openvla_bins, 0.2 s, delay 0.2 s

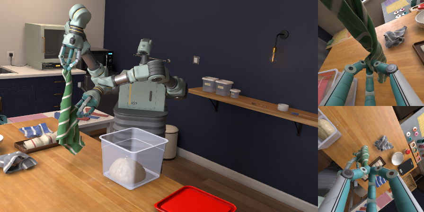R -407 -172 1432, -26 96 7, -92 -27 29, 0, tips 0 -9 146, 4 1 143, -6 6 145. L -381 37 1524, -42 64 -64, -89 -18 41, 1, tips 0 8 148, 5 -6 147, -5 -7 148. Base. Camera 1579, 9 -96 -25

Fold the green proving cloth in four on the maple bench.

128 128 128 128 128 128 0 128 128 128 128 128 128 128 128 128 128 128 128 126 128 128 7 128 128 128 128 128 128 128 128 128 128 128 128
